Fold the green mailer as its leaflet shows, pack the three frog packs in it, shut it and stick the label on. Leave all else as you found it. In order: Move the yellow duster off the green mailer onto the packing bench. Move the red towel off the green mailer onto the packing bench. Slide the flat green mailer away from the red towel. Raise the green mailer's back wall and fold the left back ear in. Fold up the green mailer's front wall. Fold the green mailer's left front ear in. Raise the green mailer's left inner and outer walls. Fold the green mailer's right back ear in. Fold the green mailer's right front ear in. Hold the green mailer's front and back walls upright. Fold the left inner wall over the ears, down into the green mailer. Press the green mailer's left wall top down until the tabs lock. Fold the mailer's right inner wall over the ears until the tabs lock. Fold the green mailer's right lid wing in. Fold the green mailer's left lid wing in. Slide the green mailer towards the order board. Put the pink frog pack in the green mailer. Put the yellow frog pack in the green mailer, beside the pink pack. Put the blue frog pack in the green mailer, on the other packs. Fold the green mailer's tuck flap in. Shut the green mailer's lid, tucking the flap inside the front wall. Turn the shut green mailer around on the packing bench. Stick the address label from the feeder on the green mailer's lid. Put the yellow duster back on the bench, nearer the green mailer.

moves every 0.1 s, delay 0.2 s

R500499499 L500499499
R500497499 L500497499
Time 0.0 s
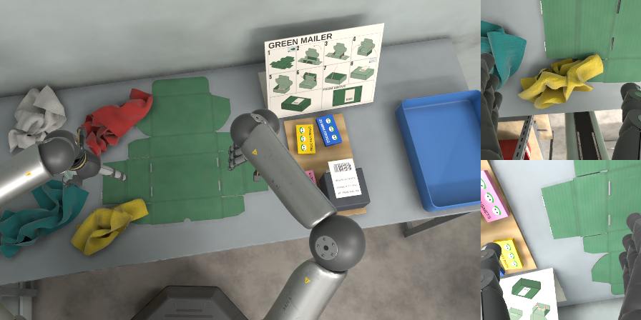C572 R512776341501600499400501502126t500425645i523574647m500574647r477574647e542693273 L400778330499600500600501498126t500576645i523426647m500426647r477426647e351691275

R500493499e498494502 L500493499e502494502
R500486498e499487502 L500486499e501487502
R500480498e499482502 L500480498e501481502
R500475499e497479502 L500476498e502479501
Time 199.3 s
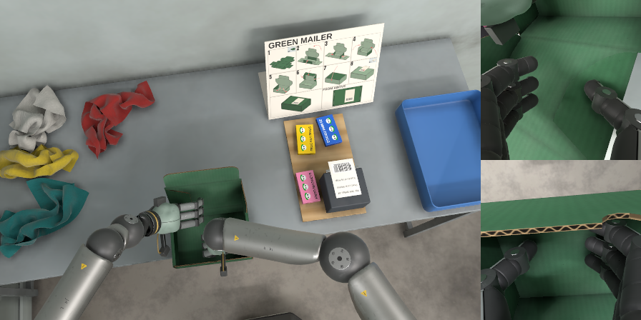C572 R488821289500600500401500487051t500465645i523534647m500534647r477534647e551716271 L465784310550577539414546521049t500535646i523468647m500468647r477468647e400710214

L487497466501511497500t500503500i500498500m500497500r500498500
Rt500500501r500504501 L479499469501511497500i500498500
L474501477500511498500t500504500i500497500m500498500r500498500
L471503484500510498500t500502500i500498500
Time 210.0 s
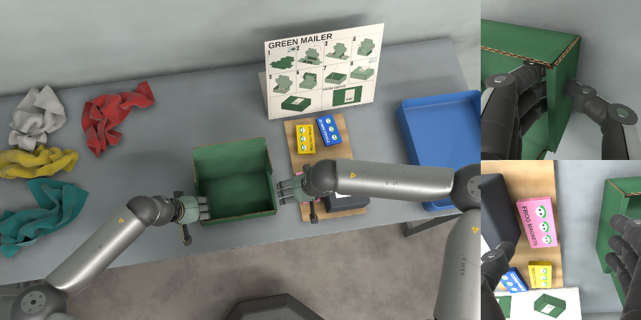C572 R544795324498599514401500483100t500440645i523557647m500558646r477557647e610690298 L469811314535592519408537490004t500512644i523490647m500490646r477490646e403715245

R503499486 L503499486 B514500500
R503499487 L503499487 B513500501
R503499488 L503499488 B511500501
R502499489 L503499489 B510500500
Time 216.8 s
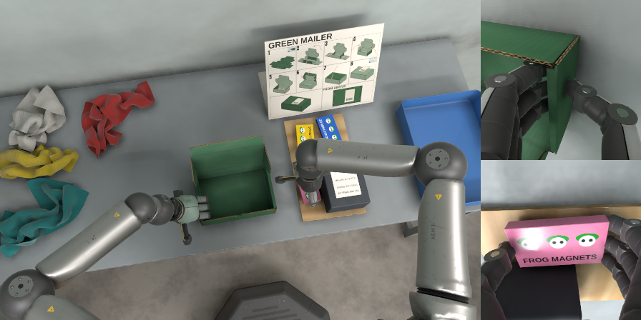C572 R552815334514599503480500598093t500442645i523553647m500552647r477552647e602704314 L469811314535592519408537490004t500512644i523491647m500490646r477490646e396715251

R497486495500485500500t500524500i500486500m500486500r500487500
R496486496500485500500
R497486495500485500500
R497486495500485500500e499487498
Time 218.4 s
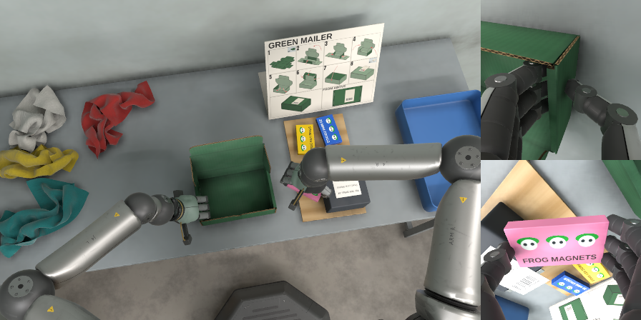C572 R547796329507599512410500544093t500441645i523552646m500552647r477552647e605688310 L469811314535592519408537490004t500512644i523491647m500490646r477490646e396715251

R498499496501483500500
R498499496500483500500t500521501m500488500r500490500
R498499496500482500500i500489500e502497499
R498499496500482501500e501496498
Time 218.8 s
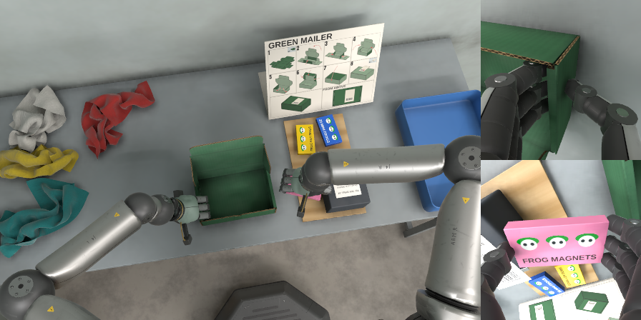C572 R546796327503599514402500519093t500441645i523552646m500552647r477552647e607687310 L469811314535592519408537490004t500512644i523490647m500490646r477490646e396715251

R498499495500483500500
R495499495500484500500
R481500494500490500500
R467501492
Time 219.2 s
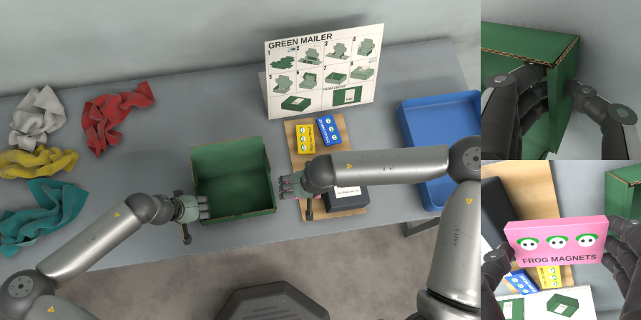C572 R544796325499599514400500492094t500441645i523552646m500552647r477552647e608685309 L469811314535592519408537490004t500512644i523490647m500490646r477490646e396715251

R459501491
R458501492500500500500e459503505
R459501492e459503503
R461501491e461505501
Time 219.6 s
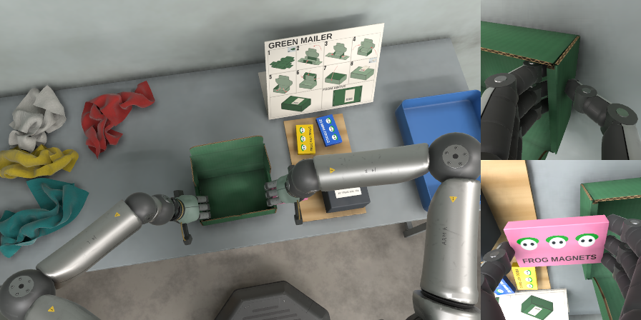C572 R532796323498599514401500483094t500441645i523552646m500552647r477552647e597686311 L469811314535592519408537490004t500512644i523491647m500490646r477490646e397715251

R461500491e461506499
R462501494e464507498
R468507503e469510498
R474512512500500501500e475513498
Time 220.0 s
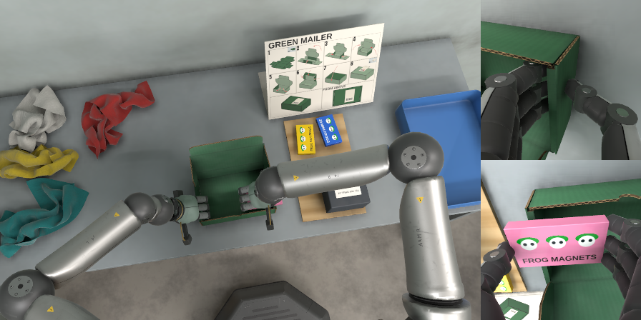C572 R516797320498599514401501483094t500441645i523552646m500552647r477552647e579688312 L469811314535592519408537490004t500512644i523491647m500490646r477490646e396715251

R479514518
R481515519
R488520518
R495526516
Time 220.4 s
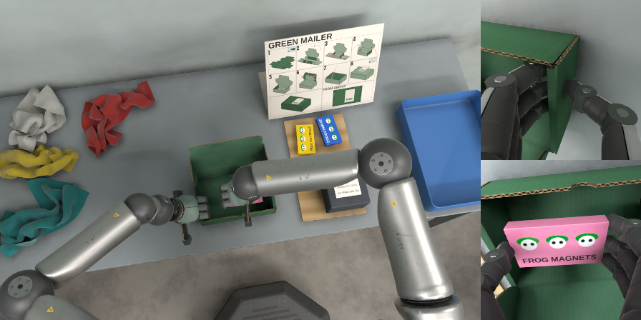C572 R502801323498599514401500483094t500441645i523552646m500552647r477552647e567693311 L469811314535592519408537490004t500512644i523491647m500490646r477490646e396715251

R498528516
R499527515
R500522509
R501516502
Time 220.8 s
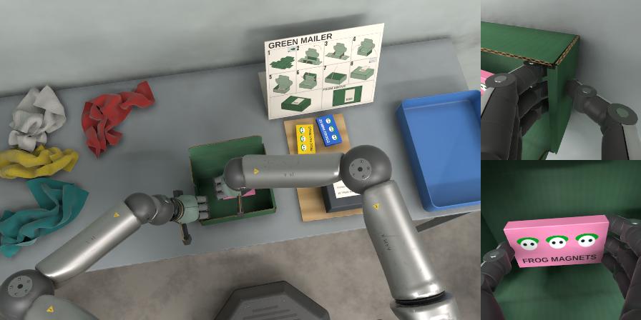C572 R497813332498599513401500483094t500441645i523552646m500552647r477552647e561702310 L469811314535592519408537490004t500512644i523491647m500490646r477491646e396715251

R501508499
hold
hold
Rt500515501i500492500m500492500r500493500
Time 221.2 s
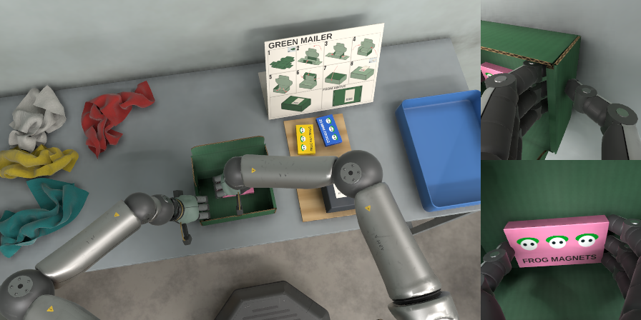C572 R497820334498599514401500483094t500441645i523552646m500552647r477552647e559708310 L469811314535592519408537490004t500512644i523490647m500490646r477490646e396715251

Rt500505501i500497500m500497500r500498500
Rt500499500i500501500m500500501r500501500
Rm500501500
hold
Rt500499500i500501500m500501500r500501500
Rt500498500i500503500m500503500r500503500
Rt500495500i500508500m500507500r500507500
Ri500508500m500507500r500507500
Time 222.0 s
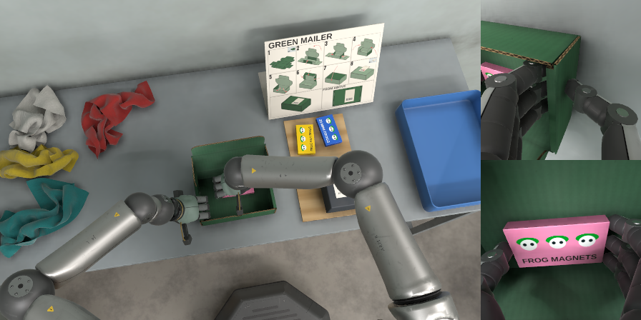C572 R497820334498599514401500483099t500438645i523555646m500555647r477555647e559708310 L469811314534592519408537490004t500512644i523490647m500490646r477490646e397715251

Rt500499500i500505500
hold
Rt500502500
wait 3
R502484492e502485500
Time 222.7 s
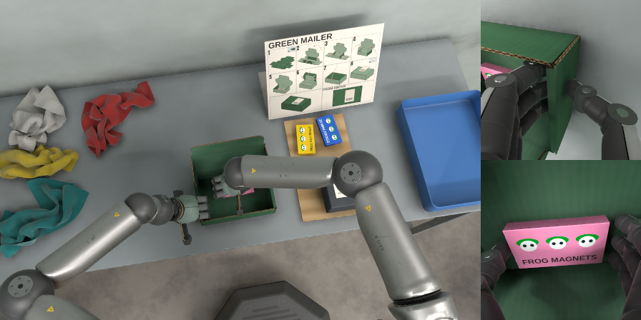C572 R497820334498599514401500483108t500436645i523562646m500562647r477562647e559708310 L469811314534592519408537490004t500512644i523490647m500490646r477490646e397715251

R503468485
R504460482
R506463481
R512471481
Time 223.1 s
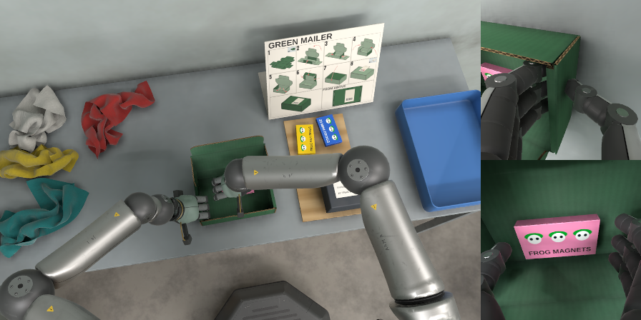C572 R497812330498599514401500483108t500436645i523562646m500562647r477562647e561702310 L469811314534592519408537490004t500512644i523490647m500490646r477490646e396715251

R520480481
R523483481
R525485483t500498500i500501500m500502500r500502500
R531490492i500502500e526489502
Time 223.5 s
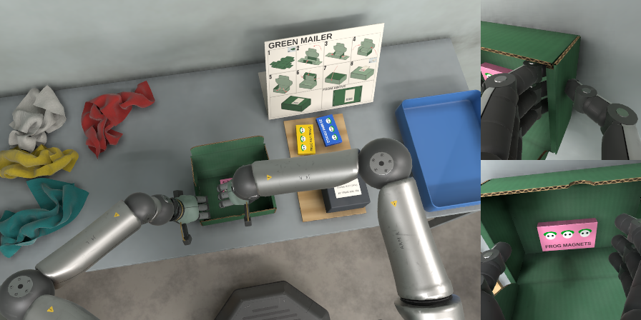C572 R503800322497599514401500483108t500436645i523562646m500562647r477562647e568693311 L469811314535592519408537490004t500512644i523490647m500490646r477490646e397715251

R539495501e533491502
R542497506e537493501
R542499507
R542498507
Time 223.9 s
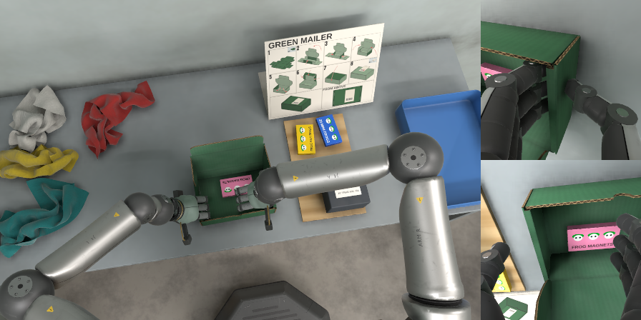C572 R517797320497599514401500483112t500434644i523564646m500564647r477564647e581688312 L469811314535592519408537490004t500512644i523490647m500490646r477490646e397715251

R542498506
R542498506
R539498508500498500500t500499501i500501500m500501500r500501500e535497493
R526498513500492500500t500497501i500503500m500503500r500503500
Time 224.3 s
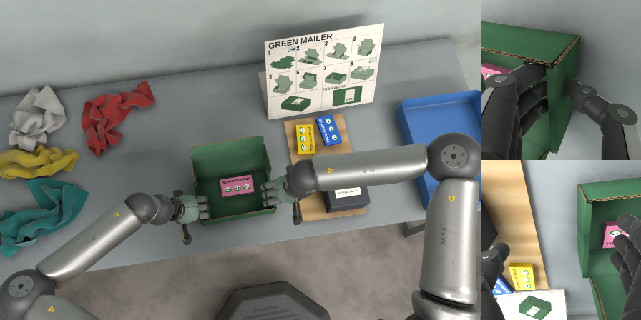C572 R535796323497599514401500483112t500434644i523564646m500564647r477564647e598686311 L469811314534592519408537490004t500512644i523490647m500490646r477491646e397715251

R512499518500485499500t500497500
R506500521501482499500 Lt500476488i500517492r500519490
R504499523501481500500r500501500
R504499522500481500500
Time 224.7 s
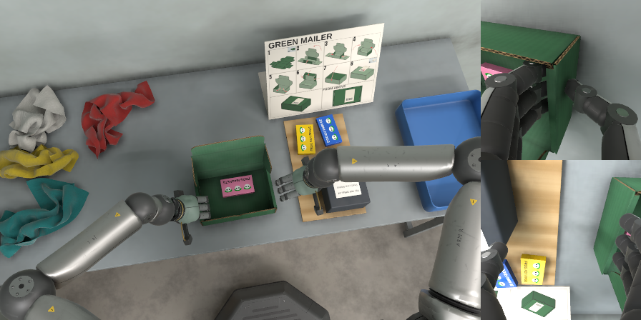C572 R545796330496599513405500468117t500432645i523567646m500567647r477566647e610685309 L469811314534592519408537489004t500512644i523490647m500490646r477490646e397715251

R505499522500481500500
R505499522501481500500
R505499522501481500500
R505500522500481500500e501508502
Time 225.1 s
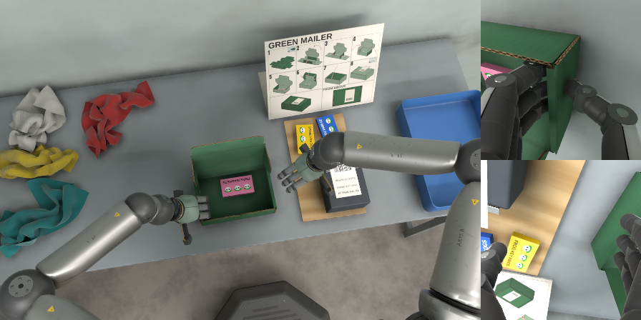C572 R546796340492599511418500442118t500431645i523567646m500567647r477567647e612686308 L469811314534592519408537490005t500512644i523491647m500490646r477491646e397715251

R504499521500481500500
R505500521500481500500
R505499522501481500500e497510503
R505499521501482500500
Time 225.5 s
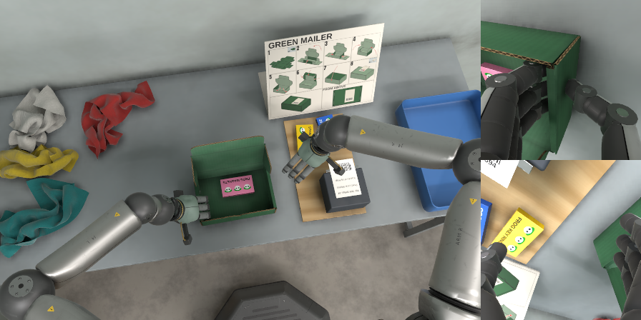C572 R548796349490599509435500424118t500431645i523567646m500567647r477567647e612687309 L469811314534592519408537490005t500512644i523491647m500490646r477491646e397715251

R505500521500481500500
R504499522501481500500e489508505
R504500522501481500500e489510505
R505500521500481500500e486509505
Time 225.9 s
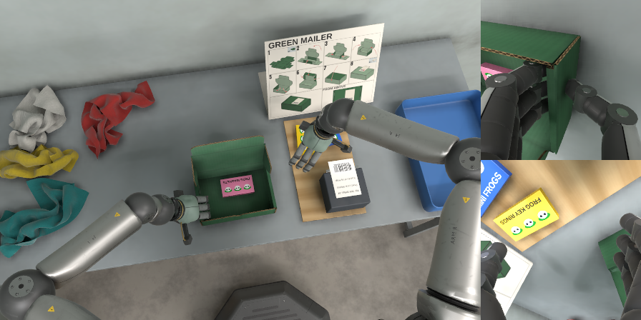C572 R550796358487599505459500409118t500431645i523567646m500567647r477567647e609690310 L469811314534592519408537489005t500512644i523491647m500490646r477491646e396715251

R505499521500481500500e482512506
R505499521501482500500
R503500519501483500500
R502499512501489500500
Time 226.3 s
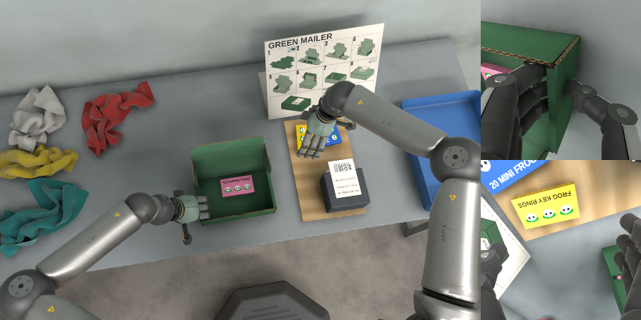C572 R551796368486599501487500401118t500431645i523567646m500567647r477567647e604694312 L469811314534592519408537490005t500512644i523491647m500490646r477491646e397715251

hold
hold
R502499499500500500500
hold
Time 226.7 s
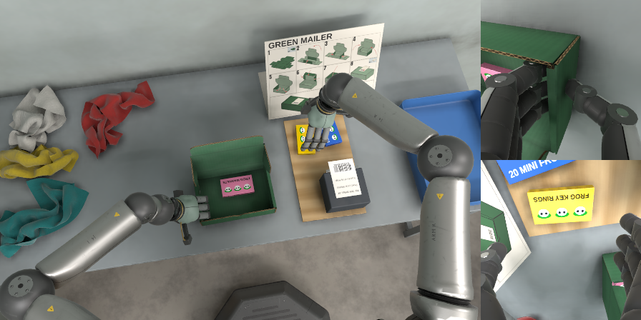C572 R552796374486599500504500400118t500431645i523567646m500567647r477567647e599695313 L469811314534592519408537490005t500512644i523491647m500490646r477491646e396715251

hold
R502516497
R503532496500501500500
R505538496
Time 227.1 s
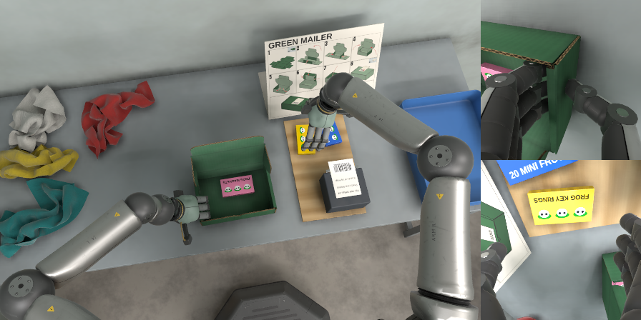C572 R552796374486599499504500400118t500431645i523567646m500567647r477567647e599695313 L469811314534592519408537490005t500512644i523491647m500490646r477491646e396715251

R504536497e497530503
R503532497e496530502
R502528497e494526501
R500515498
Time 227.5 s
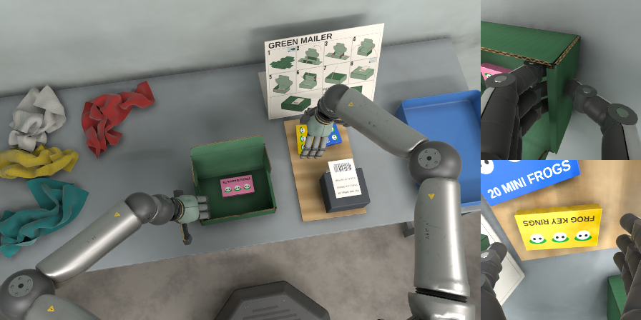C572 R554813373486599499504500400118t500431645i523567646m500567647r477567647e598705314 L469811314534592519408537490005t500512644i523491647m500490646r477491646e396715251

hold
hold
R501499499t500503500i500497500m500498500r500499500
Rt500506500i500494500m500495500r500495500
Rt500509500i500491500m500492500r500492500
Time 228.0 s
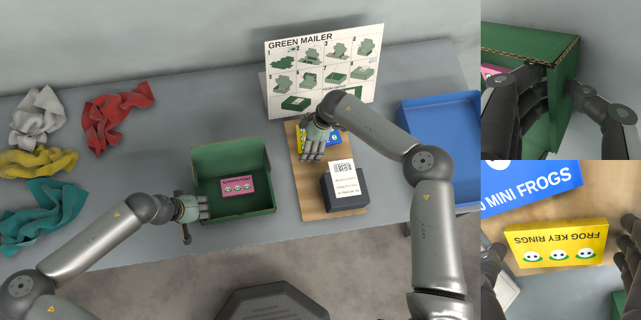C572 R554819373486599499504500400118t500431645i523567646m500567647r477567647e598711314 L469811314534592519408537490005t500512644i523491647m500490646r477491646e396715251

Rt500510500i500490500m500490500r500490500
Rt500508500i500489500m500489500r500490500
Rt500507500i500494501m500495500r500491500
Rt500495500i500498501m500499500r500501500
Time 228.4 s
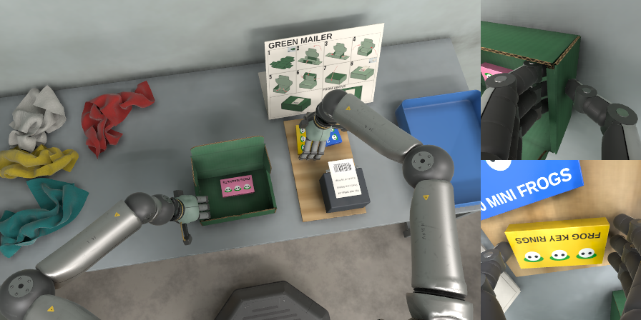C572 R554819373486599499504500400102t500440645i523559646m500559647r477559647e597711314 L469811314534592519408537490005t500512644i523491647m500490646r477491646e396715251

Rt500505502i500495501m500496501r500498501
Rt500516502i500490501m500491501r500493501
Rt500525502i500485501m500487501r500487501
Rt500523501m500487501
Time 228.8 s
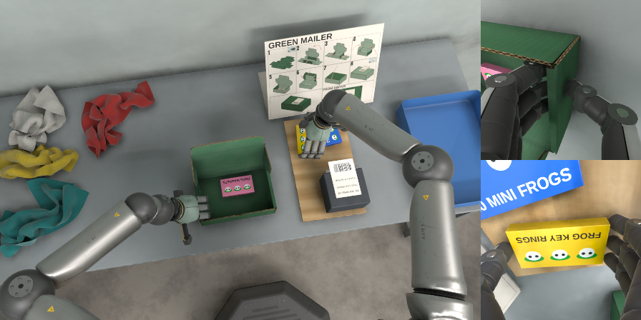C572 R554819373486599499504500400098t500439645i523556647m500555647r477556647e597711314 L469811314534592519408537490005t500512644i523491647m500490646r477491646e396715251

Rt500525500i500482500m500483500r500485500
Rt500525499r500485500
hold
Ri500484500m500485500
R501496499
R501478499
R500460497501502500500
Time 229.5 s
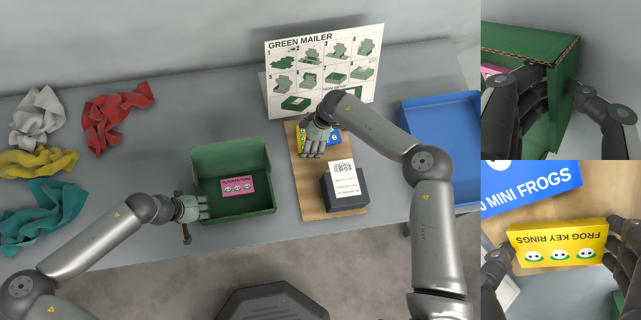C572 R554819373486599499504500400093t500442646i523553647m500553647r477553647e597711314 L469811314534592519408537490005t500512644i523491647m500490646r477491646e396715251

R498461488500508500500
R496474477500515501500
R496480473500518501500
R496481473499519500500
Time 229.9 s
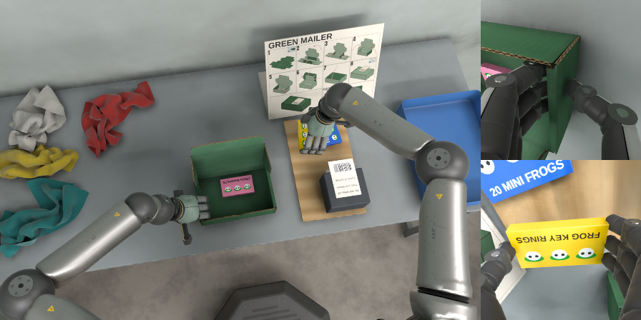C572 R553807371486599500498500400093t500442645i523552647m500553647r477553647e603703313 L469811314534592519408537490005t500512644i523491647m500490646r477491646e396715251

R495481474499519500500
R494483474499519500500
R495489475499518500500
R496496477500519500500e505498498
